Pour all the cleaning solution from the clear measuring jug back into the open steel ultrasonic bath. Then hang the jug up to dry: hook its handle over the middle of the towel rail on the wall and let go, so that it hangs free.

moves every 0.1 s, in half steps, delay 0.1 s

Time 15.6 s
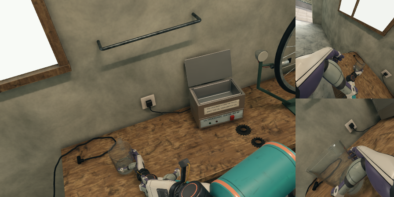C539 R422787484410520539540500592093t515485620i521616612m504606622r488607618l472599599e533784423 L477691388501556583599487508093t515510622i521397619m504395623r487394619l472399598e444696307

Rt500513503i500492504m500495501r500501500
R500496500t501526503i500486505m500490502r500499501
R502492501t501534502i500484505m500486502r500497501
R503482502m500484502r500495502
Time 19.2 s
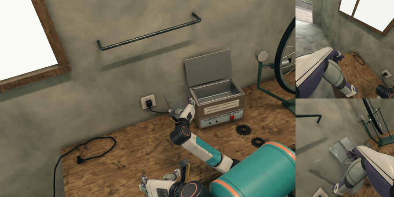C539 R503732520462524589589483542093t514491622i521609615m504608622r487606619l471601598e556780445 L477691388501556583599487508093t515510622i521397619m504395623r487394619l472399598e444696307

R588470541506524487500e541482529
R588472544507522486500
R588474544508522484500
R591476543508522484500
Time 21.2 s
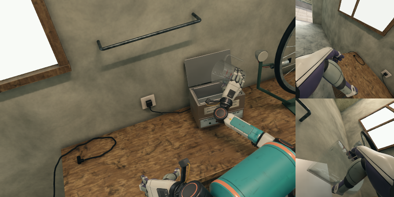C539 R572731559519501598555417491093t515491622i521609615m504607623r487606619l471601598e605764455 L477691388501556583599487508093t515510622i521397619m504395623r487394619l472399598e444696307

hold
R501498498501500498500
hold
R502496497499500497500
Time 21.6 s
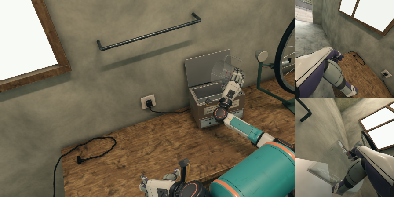C539 R571732559518501598554417491093t515491622i521609615m504607623r487605619l471601598e605764455 L478691388501556583599487508093t515510622i521397619m504395623r487394619l472399598e444696307

R501498498500502493500 L498500499
R503498499500502488500 L500500500
R502498497501502484500
R503498495499502483500
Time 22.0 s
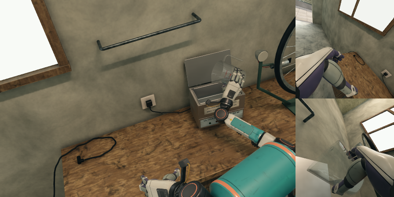C539 R572732559520500598549413491093t515491622i521609615m504607623r487605619l471601598e606764455 L477691388501556583599487508093t515510622i521397619m504395623r487394619l472399598e444696307

R501500496499502483500
R498498496502500487500t498527501
R499498497500500488500
R502498497499502490500e513488502
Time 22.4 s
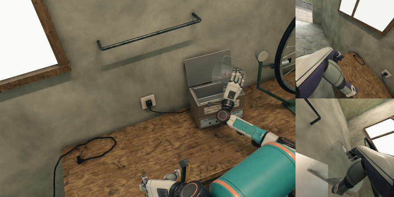C539 R572732558520498598539408490093t515491622i521609615m504607623r487605619l471601598e609762455 L477691388501556583599487508093t515510622i521397619m504395623r487394619l472399598e444696307

R502498497499502490500
R499496497500500488500
R499496497500500488500
R501496498500500488500
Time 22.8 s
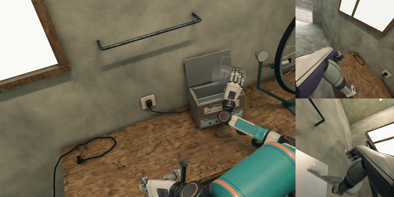C539 R572732558521497598531405490093t515491622i521609615m504607623r487605619l471601598e612760455 L477691388501556583599487508093t515510622i521397619m504395623r487394619l472399598e444696307

R500496500500500488500
R500496500499500490500
R498496499499500490500
R499496497500500488500
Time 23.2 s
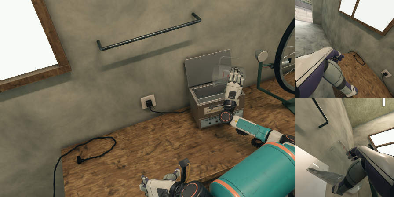C539 R572732558521496598523403491093t515491622i521609615m504607623r487605619l471601598e614759455 L478691388501556583599487508093t515510622i521397619m504395623r487394619l472399598e444696307

R499496497502500489500
R498496499500500488500
R498496499500500488500
R498496499500500488500
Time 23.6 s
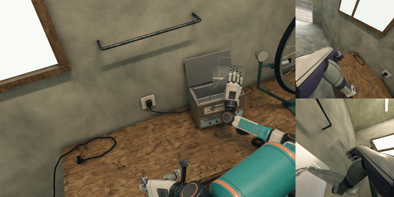C539 R571731558520494598514401491093t515491622i521609615m504607623r487605619l471601598e616757455 L477691388501556583599487508093t515510622i521397619m504395623r487394619l472399598e444696307

R500496500500500488500
R500496500499500490500
R498496499499500490500
R497496498500500488500
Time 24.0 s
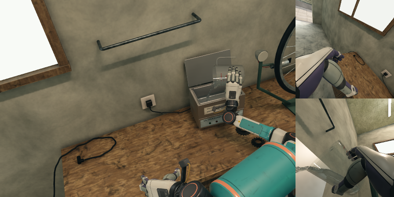C539 R571731558520492598507401491093t515491622i521609615m504607623r487605619l471601598e618755454 L478691388501556583599487508093t515510622i521397619m504395623r487394619l472399598e444696307

R498496499500500488500
R498498499500500488500
R496496499500500486500
R496496499499500483500
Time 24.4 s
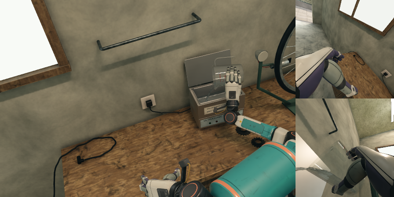C539 R570730558519490598497400491093t515491622i521609615m504607623r487605619l471601598e619754454 L478691388501556583599487508093t515510622i521397619m504395623r487394619l472399598e444696307

R496496499499500483500e513480502
R497496498500500481500 L501498498
R494494498501500477500i500486504m501479502r501493502
R488496500500500474500
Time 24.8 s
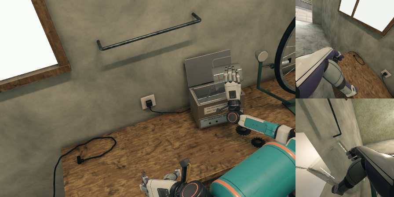C539 R570730558517488598482402491093t515491622i521609615m504607623r487605619l471601598e622750454 L478691388501556583599487507093t515510622i521397619m504395623r487394619l472399598e444696307

R488496500499500476500
R491494499500500481500
R494496498500500488500
R497496501500500493500 L501500498
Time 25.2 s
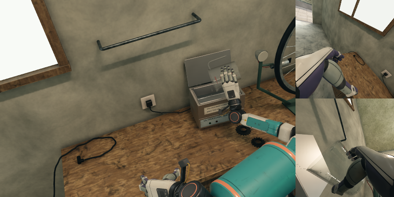C539 R567729558515486598466406491093t515491622i521609615m504607623r488605619l471601598e625746454 L477691388501556583599487508093t515510622i521397619m504395623r487394619l472399598e444696307

hold
R504498498 L503498499
R504500498
hold
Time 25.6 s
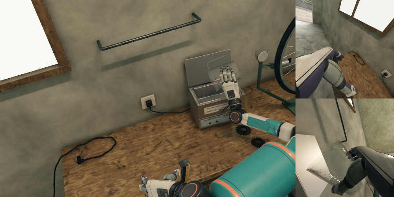C539 R567729558515485598464407492093t515490622i521609615m504607623r488605619l471601598e625746454 L477691388501556583599487508093t515510622i521397619m504395623r487394619l472399598e444696307

hold
hold
hold
hold
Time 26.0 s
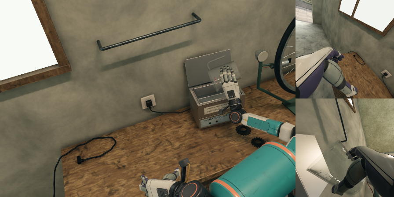C539 R567729558515485598464407492093t515490622i521609615m504607623r488605619l471601598e625746454 L477691388501556583599487508093t515510622i521397619m504395623r487394619l472399598e444696307

R498498499
hold
hold
R503498499
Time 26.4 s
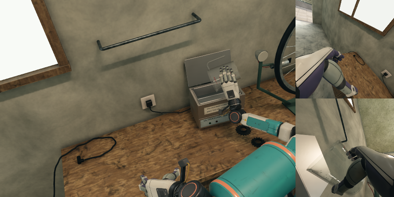C539 R566729558515486598464407492093t515490622i521609615m504607623r488605619l471601598e625746454 L477691389501556583599487508093t515510622i521397619m504395623r487394619l472399598e444696307

hold
R500500500 L498500499
L497500501
hold
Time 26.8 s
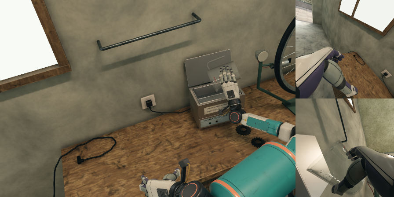C539 R566729558515486598464407492093t515490622i521609615m504607623r488605619l471601598e625746454 L477691388501556583599487508093t515510622i521397619m504395623r487394619l472399598e444696307

R498496499501500503500
R490494501500500507500
R477490502499500516500
R463486502499500528500e462504525
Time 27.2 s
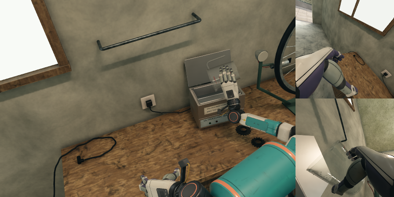C539 R566729558515486598467406492093t515490622i521609615m504607623r488605619l471601598e624746455 L477691388501556583599487508093t515510622i521397619m504395623r487394619l472399598e444696307

R452478500499500535500e451506530
R449470498496500538500e445512529
R448464492494500539500e444518523
R447458486492500538500
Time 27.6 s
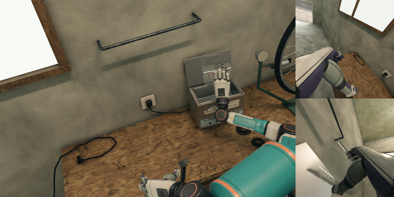C539 R556725558518492598491401493093t515490622i521609615m504607623r488605619l471601598e614748461 L477691388501556583599487508093t515510622i521397619m504395623r487394619l472399598e444696307

R447450482490500537500
R448442478489498536500
R448436470485494533500
R450428467482494534500e435504519
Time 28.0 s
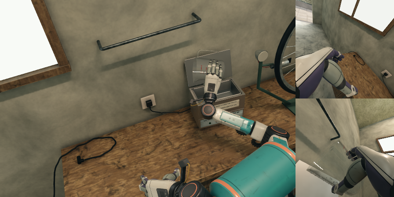C539 R543713554518507598522402502093t515490622i521609615m504607623r488605619l471601598e600753465 L477691388501556583599487508093t515510622i521397619m504395623r487394619l472399598e444696307

R452422464481492533500e426496521
R453418462480490530500e420492519
R456416461480488530500e416484519
R459414461479488529500e411474518
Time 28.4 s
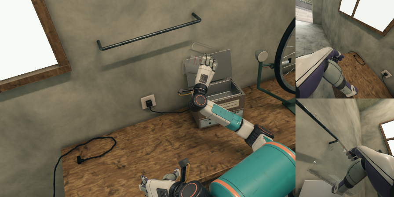C539 R532698547509525596544412519093t515490622i521609615m504607623r488605619l471601598e585753469 L477691388501556583599487508093t515510622i521397619m504395623r487394619l472399598e444696307

R461414460478486526500e408464516
R463414461478482526500e407456513
R465416463478480526500e410448510
R467416466479480525500e413440505
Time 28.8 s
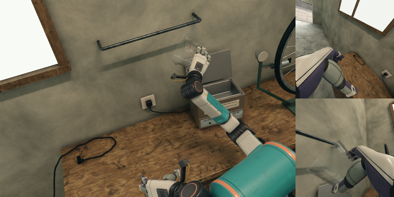C539 R523680538491542591557428539093t515490622i521609615m504607623r488605619l471601598e565746472 L477691388501556583599487508093t515510622i521397619m504395623r487394619l472399598e444696307

R469420470481480526500e416434500
R472424474481478526500e426430497
R470426476482478524500e435428493
R474428478484476525500
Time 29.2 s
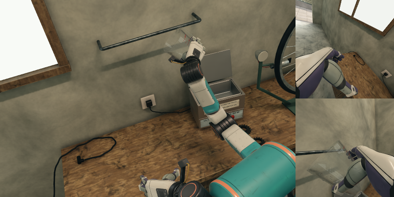C539 R516666533471551581562445556093t515490622i521609615m504607623r488605619l471601598e547732473 L477691388501556583599487508093t515510622i521397619m504395623r487394619l472399598e444696307

R472434481484476525500
R468440486484474525500 L498500499
R469442492485474526500
R473444494488474526500
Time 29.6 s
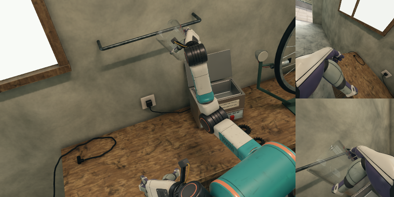C539 R508652528448553567558465573093t515491622i521609615m504607623r488605619l471601598e535716470 L477691388501556583599487508093t515510622i521397619m504395623r487394619l472399598e444696307

R472450499490474527500
R471454505491474528500
R470458509491476528500
R473462516493476529500
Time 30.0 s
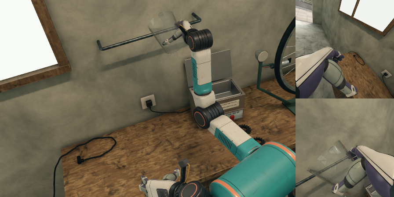C539 R500640528424544547546484588093t515491622i521609615m504607623r488605619l471601598e529705466 L477691388501556583599487508093t515510622i521397619m504395623r487394619l472399598e444696307

R471468522496476528500
R468474527497476529500
R468482534497478527500
R472490539500482522500
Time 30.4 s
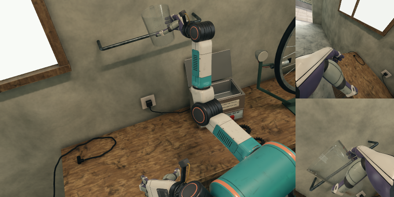C539 R492633533409528530530496595093t515491622i521609615m504607623r488605619l471601598e527698464 L477691388501556583599487508093t515510622i521397619m504395623r487394619l472399598e444696307

R479496536502490516500m502478503r500492503
R487500527499496509500
R495500516499498504500
R502498504 L502498497
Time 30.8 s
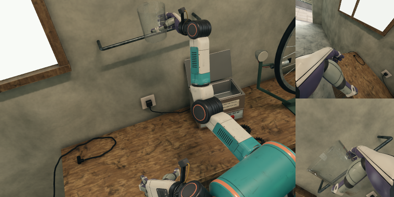C539 R487632539405519523523499597093t515490622i521608615m504607623r488605619l471601598e528696464 L477691388501556583599487508093t515510622i521397619m504395623r487394619l472399598e444696307

hold
hold
hold
hold
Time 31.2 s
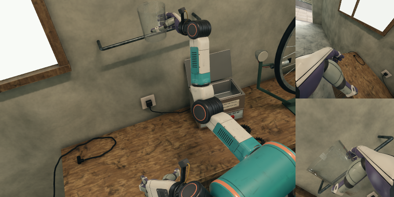C539 R487632540404519523523499597093t515490622i521608615m504607623r488605620l471601598e528696464 L477691388501556583599487508093t515510622i521397619m504395623r487394619l472399598e444696306

hold
R502498501
R500498500
hold
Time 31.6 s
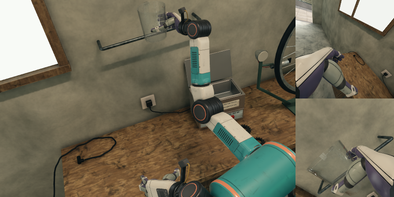C539 R487632540405519523523499597093t515490622i521608615m504607623r488605620l471601598e528696464 L477691388501556583599487508093t515510622i521397619m504395623r487394619l472399598e444696307

hold
hold
R502506501
R503516502
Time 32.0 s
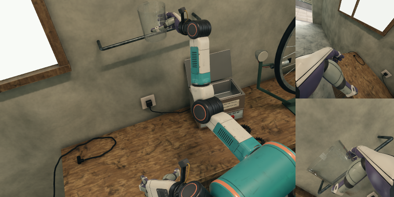C539 R487632540405519523523499597093t515490622i521608615m504607623r488605620l471601598e528696464 L477691388501556583599487508093t515510622i521397619m504395623r487394619l472399598e444696307

R505528503500498500500
R504538505
R503544502
R503546499e500548507
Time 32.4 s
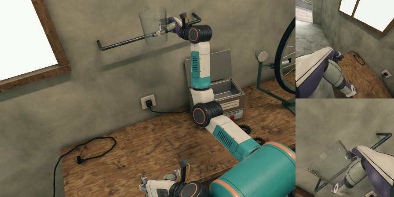C539 R488638541404519522523499597093t515490622i521608615m504607623r488605620l471601598e527702465 L477691388501556583599487508093t515510622i521397619m504395623r487394619l472399598e444696307

R501548498e503552507
R502550497
R505554496502498501500
R499558497504498501500m500478502 L500500500
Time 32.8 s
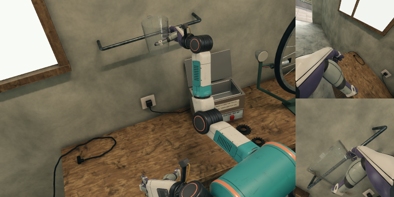C539 R489651541404518523523499597093t515490622i521608615m504607623r488605620l471601598e528713466 L478691388501556583599487507093t515510622i521397619m504395623r487394619l472399598e444696307

R496558499509500501500 L498500499
R496554499516500505500
R498550503522500507500 L501498498
R497546508528500509500
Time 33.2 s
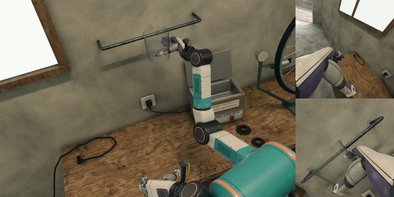C539 R488663541404514524522491597093t515490622i521608615m504607623r487605620l471601598e527729464 L477691388501556583599487508093t515510622i521397619m504395623r487394619l472399598e444696307

R498540513529500510500
R499534516531500511500
R498526518531500511500
R495524518529500510500
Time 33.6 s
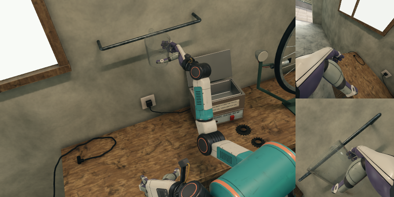C539 R487671544403502525524470593093t515490622i521608615m503607623r487605620l471601598e530744461 L477691388501556583599487508093t515510622i521397619m504395623r487394619l472399598e444696307

R494522520529500510500
R493520522531500511500
R496516521529500510500
R497512519523500508500
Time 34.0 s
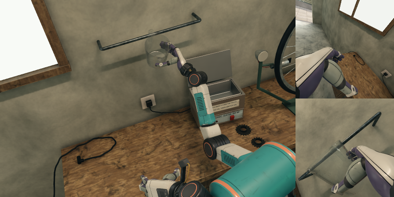C539 R485676549404489524526452584093t515490622i521608615m503607623r487605620l471601598e536751461 L477691388501556583599487508093t515510622i521397619m504395623r487394619l472399598e444696307

R498508513516500505500
R500504507509500504500
R502500501
hold
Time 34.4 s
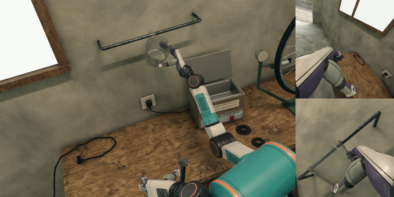C539 R484677551404483523528444578093t515490622i521608615m504607623r487605620l471601598e544753464 L477691388501556583599487508093t515510622i521397619m504395623r487394619l472399598e444696307

R498498499 L500500500
R500500500 L499500502
R503498499
Rt497518502i501491503m501486502r500495502l500499501
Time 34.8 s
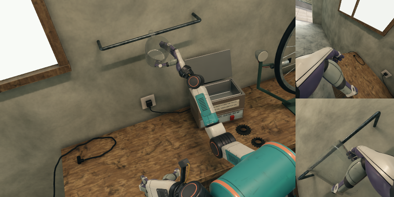C539 R484678551404483523528444578093t515490622i521608615m504607623r487605620l471601598e544753464 L477691388501556583599487508093t515510622i521397619m504395623r487394619l472399598e444696307

R503498499t499504501i500498501m500497501r500499500l500500501
Rt500499500i500501500m500501500r500501500l500501500
R502498497i500501499m500501499l500502499
Rt501501500i500501499m500501499r500502499l500501499
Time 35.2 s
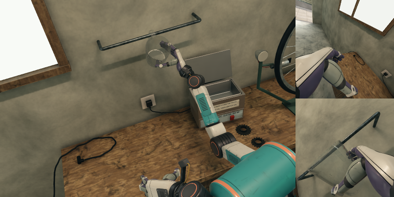C539 R485678552404483523528444578093t514488621i521609615m503608623r487606619l471601599e545753464 L477691388501556583599487508093t515510622i521397619m504395623r487394619l472399598e444696307

R502500497t501501500i500501499m500501499r500503498
R504500498t501498498i500504498m500504498r500501499l501502498
Rt501492494i500508494m500509494r500507495l500507495
R506498499t504487492i500512491m500510492r500510493l500510493
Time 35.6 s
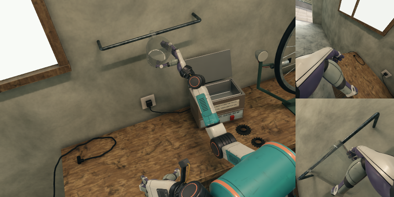C539 R485678551404483523528444578093t515487621i521611614m503610622r487608618l471602598e545754464 L477691388501556583599487508093t515510622i521397619m504395623r487394619l472399598e444696307

R509500497t500487494i500512490m501506493r500512492l499512490
R515502495t499488492i500513490m501509492r501510492l498513488
R522504495t500488491m500510491r501509492l497512487
R532504492t500491491m500511490r500511491
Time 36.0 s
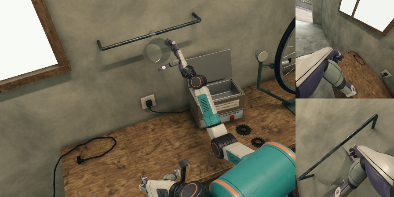C539 R487678551404483523528444578093t515472614i521625603m504620613r487620610l471615587e546755463 L477691388501556583599487508093t515510622i521397619m504395623r487394619l472399598e444696307

R542504487t500495495m500508493r500510492
R547508483l499502497 L503498499
R543514475 L498500499
R540518464
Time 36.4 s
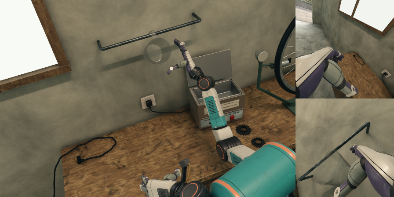C539 R497680548404483523528444578093t515463605i521630599m504632603r488632600l468623578e551759462 L478691388501556583599487508093t515510622i521397619m504395623r487394619l472399598e444696307

R537522450
R534524441 L501498498
R530526440
R522524448
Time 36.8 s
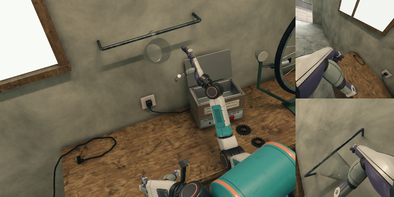C539 R505685537404483523528444578093t515463605i521630599m504632603r488633600l468624577e554769456 L477691388501556583599487508093t515510622i521397619m504395623r487394619l472399598e444696307

R517516463
R510508478
R504504491
hold
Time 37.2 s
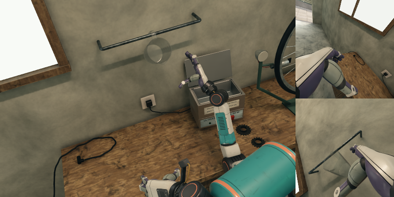C539 R507688530404483523528444578093t515463605i521630599m504632603r488633600l468624577e555775450 L477691388501556583599487508093t515510622i521397619m504395623r487394619l472399598e444696307

hold
hold
hold
L503498499
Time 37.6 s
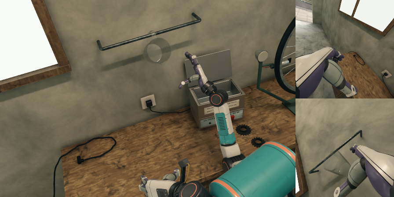C539 R507689530404484523528444578093t515463605i521630599m504632603r488633600l468624577e555775450 L477691388501556583599487508093t515510622i521397619m504395623r487394619l472399598e444696307

R501498498
R500500500
hold
R503498499
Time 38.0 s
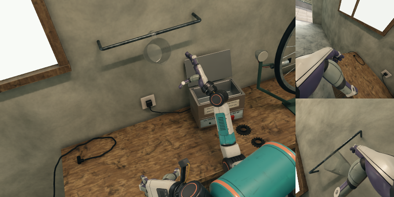C539 R507689529404483523528444578093t515463605i521630599m504632603r488633600l468624577e555775450 L477691388501556583599487508093t515510622i521397619m504395623r487394619l472399598e444696307

hold
hold
hold
hold
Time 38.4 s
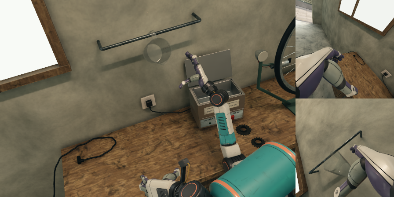C539 R508688530404483523528444578093t515463605i521630599m504632603r488633600l468624577e555775450 L477691388501556583599487508093t515510622i521397619m504395623r487394619l472399598e444696307

hold
hold
hold
hold
